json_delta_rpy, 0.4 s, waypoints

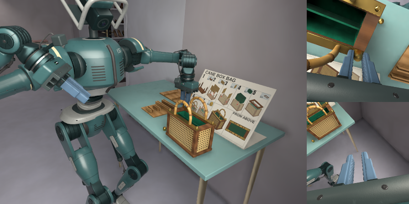R 353 -276 1118, 50 50 -71, 71 -70 1, 17. L 387 238 937, 0 0 -100, -97 23 0, 18. Base. Camera 809 -547 1321, -57 72 -40, 78 63 2

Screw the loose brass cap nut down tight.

{"left": {"position": {"x": -0.2, "y": 0.0, "z": 0.1}, "rotation": {"roll": 0.0, "pitch": 0.0, "yaw": -8.2}, "grip": 0.00}, "base": {"forward": 0.1, "left": -0.1, "turn_left": 0.0}}
